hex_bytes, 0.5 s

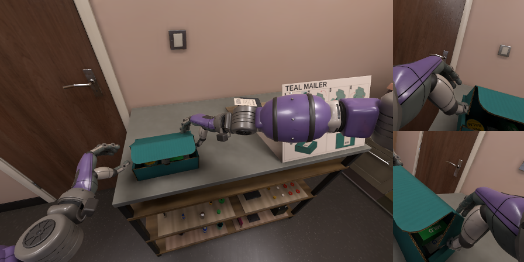R -26 373 406, -43 90 8, -64 -37 67, 60, tips 15 9 124, 21 84 125, 4 84 125, -12 85 121. L -235 345 292, 40 46 79, 64 47 -60, 43, tips 15 -18 124, 21 -76 126, 4 -76 126, -13 -76 122. Base. Head -14 40. Camera 1312, 0 64 77, 100 0 0

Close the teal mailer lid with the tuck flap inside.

80080080080080080059E80080080080180980D80080080080080080092A7B078148C5DA99F5897FF84F8008007B68008007AF8008007B2800800800800800800
